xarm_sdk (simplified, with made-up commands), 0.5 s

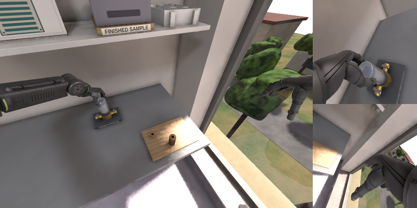R 372 -380 1163, 0 0 -100, 100 0 0, 81, tips 13 -10 103, 18 89 104, 3 90 105, -11 90 102, -24 88 86. L 642 274 962, -1 1 -100, -98 21 1, 45, tips 19 -10 105, 19 -68 105, 4 -67 105, -8 -34 49, -18 -34 44. Base. Camera 136 -5 1412, 72 -4 -69, -6 -100 0
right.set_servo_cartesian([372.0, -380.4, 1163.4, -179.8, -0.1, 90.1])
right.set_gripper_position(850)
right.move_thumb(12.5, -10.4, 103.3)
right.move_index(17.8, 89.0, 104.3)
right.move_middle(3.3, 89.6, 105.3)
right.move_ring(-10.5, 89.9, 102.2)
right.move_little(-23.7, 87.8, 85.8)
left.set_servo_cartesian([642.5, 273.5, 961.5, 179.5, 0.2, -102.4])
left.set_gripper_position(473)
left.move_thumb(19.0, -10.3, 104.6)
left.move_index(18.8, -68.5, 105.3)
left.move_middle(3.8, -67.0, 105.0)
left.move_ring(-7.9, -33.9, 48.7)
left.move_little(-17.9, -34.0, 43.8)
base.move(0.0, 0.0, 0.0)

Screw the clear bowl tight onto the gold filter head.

right.set_servo_cartesian([371.7, -381.2, 1163.3, -179.9, -0.1, 90.1])
left.set_servo_cartesian([642.0, 272.1, 962.1, 179.4, 0.5, -91.7])
left.set_gripper_position(319)
left.move_thumb(8.0, -22.1, 103.1)
left.move_index(19.5, -60.8, 104.8)
left.move_middle(5.2, -60.8, 104.2)
left.move_ring(-8.9, -35.1, 47.4)
left.move_little(-17.7, -34.1, 43.1)
base.move(-0.1, -0.1, 0.0)
